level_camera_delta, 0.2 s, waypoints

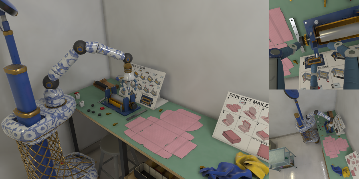R -80 739 1554, -1 100 0, 1 0 100, 77, tips 0 -46 147, 40 23 146, -40 23 146. Base. Camera 915, -2 43 90, 100 6 0

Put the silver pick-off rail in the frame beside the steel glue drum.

R530507462501455499501t500500499i500500500m500500500
